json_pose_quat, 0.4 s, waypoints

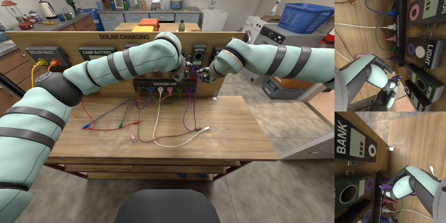R 601 -148 222, 76 55 -34, -3 -49 -87, 4, tips 14 27 104, 13 49 105, 6 38 52. L 575 -90 261, 70 -70 -14, 1 -19 98, 12, tips 13 -22 104, 13 -57 106, 6 -36 63. Base. Head 0 42. Camera 144 -2 503, 64 0 -77, 0 -100 0
{"right": {"position": [0.601, -0.148, 0.222], "rotation": [0.451, -0.787, 0.222, -0.357], "gripper": 0.004, "thumb": [0.014, 0.027, 0.104], "index": [0.013, 0.049, 0.105], "middle": [0.006, 0.038, 0.052]}, "left": {"position": [0.575, -0.090, 0.261], "rotation": [0.587, 0.717, 0.242, 0.289], "gripper": 0.012, "thumb": [0.013, -0.022, 0.104], "index": [0.013, -0.057, 0.106], "middle": [0.006, -0.036, 0.063]}, "base": [0.000, 0.000, 0.000], "head": [0.001, 0.741]}

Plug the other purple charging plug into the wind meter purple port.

{"right": {"position": [0.613, -0.149, 0.218], "rotation": [0.450, -0.787, 0.224, -0.357], "gripper": 0.000, "thumb": [0.015, 0.042, 0.099], "index": [0.016, 0.034, 0.099], "middle": [0.006, 0.038, 0.053]}, "left": {"position": [0.578, -0.102, 0.260], "rotation": [0.594, 0.710, 0.242, 0.290], "thumb": [0.013, -0.022, 0.105], "index": [0.013, -0.056, 0.106]}}
